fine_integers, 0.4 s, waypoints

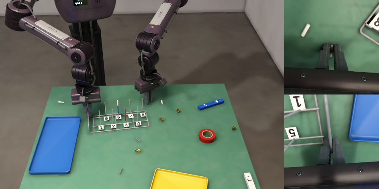R 562 -107 21, -1 0 -100, -17 -99 0, 4. L 548 156 12, 0 0 -100, 29 -96 0, 8. Base. Camera 1650 -211 944, -76 23 -61, 30 95 -1
56243,-10740,2059,31290,-2631,-190,407,54827,15614,1236,31062,4651,-11,810,0,0,0

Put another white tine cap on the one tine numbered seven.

56243,-10740,2059,31126,-2653,-250,43,54827,15614,1636,31094,4620,6,27,16,-9,1
